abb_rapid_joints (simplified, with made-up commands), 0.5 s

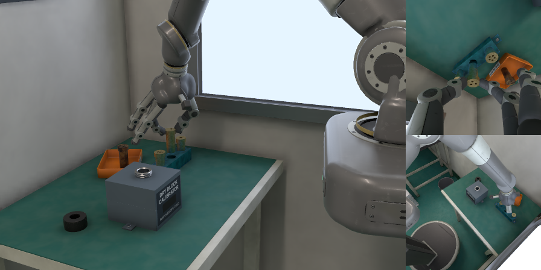R joints 31 42 -10 98 -4 23 -79, 561 -436 972, 20 -29 -94, 83 56 0, 23, tips 0 -25 175, 30 101 174, 0 21 178, -30 99 175. Torso joints 861. Camera 185 715 1377, 23 -91 -33, -97 -24 -2
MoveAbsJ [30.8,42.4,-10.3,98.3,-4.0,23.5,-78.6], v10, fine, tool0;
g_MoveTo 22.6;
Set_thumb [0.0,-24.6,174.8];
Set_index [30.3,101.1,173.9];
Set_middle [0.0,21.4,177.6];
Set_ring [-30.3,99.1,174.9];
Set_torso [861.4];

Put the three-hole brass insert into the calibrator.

MoveAbsJ [28.4,33.8,-10.8,101.6,-8.3,29.4,-79.1], v150, fine, tool0;
g_MoveTo 8.0;
Set_thumb [0.0,2.0,163.0];
Set_index [30.3,96.2,175.6];
Set_middle [0.0,-19.7,155.6];
Set_ring [-30.3,94.8,176.0];
